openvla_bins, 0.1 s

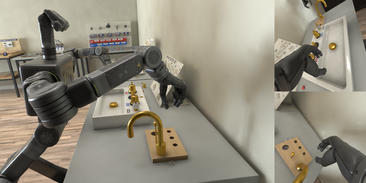R 129 48 738, 7 94 34, 87 -22 43, 27, tips 15 26 125, 24 68 126, 6 68 125, -10 41 66, -21 39 60. L -177 -68 1324, 7 95 32, -62 -21 76, 48, tips 15 -15 125, 24 -78 125, 6 -78 125, -10 -40 66, -21 -39 59. Base. Camera 519, -6 -94 -33

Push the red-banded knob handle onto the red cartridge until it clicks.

128 128 128 128 128 128 73 128 128 128 128 128 128 128 128 128 128 128 128 128 128 128 117 128 144 129 131 128 125 128 128 128 128 128 128 128 128 128 128 128 128 128 128 128 128 128 128
